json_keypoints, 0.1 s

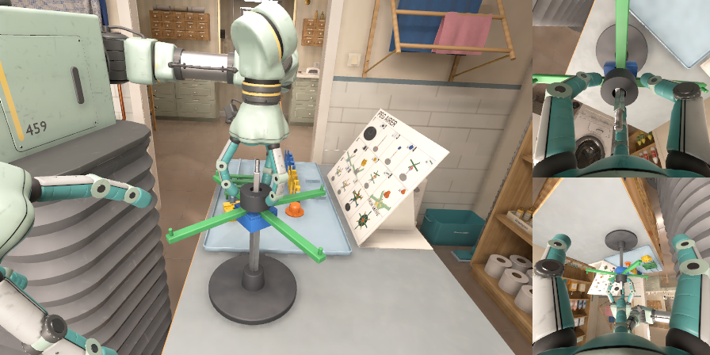R 350 -233 268, 18 55 -81, -70 65 29, 142, tips 0 -82 147, 71 41 146, -71 41 146. L 438 48 231, 0 -2 -100, 17 98 -2, 62, tips 0 39 146, 34 -20 146, -34 -19 146. Base. Camera 552 -399 471, -19 88 -43, 97 24 5
{"right": {"points": [328.6, -299.7, 365.4, 406.6, -286.1, 244.2, 292.7, -180.7, 291.1], "thumb": [0.0, -82.2, 146.7], "index": [71.5, 41.2, 146.5], "middle": [-71.4, 41.3, 146.2]}, "left": {"points": [438.7, 50.3, 350.9, 445.5, 88.7, 230.1, 431.2, 7.5, 231.6], "thumb": [0.0, 39.5, 146.2], "index": [34.2, -19.6, 146.5], "middle": [-33.7, -19.4, 146.3]}, "base": [0.0, 0.0, 0.000]}

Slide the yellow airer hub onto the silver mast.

{"right": {"points": [328.4, -299.8, 365.6, 406.4, -286.2, 244.3, 292.5, -180.8, 291.2], "thumb": [0.0, -82.9, 146.7], "index": [71.3, 40.5, 146.4], "middle": [-71.3, 41.3, 146.2]}, "left": {"points": [438.5, 50.1, 401.8, 445.4, 88.4, 281.1, 431.1, 7.5, 282.6], "thumb": [0.0, 38.9, 146.2], "index": [34.4, -19.6, 146.4], "middle": [-33.9, -19.4, 146.2]}}
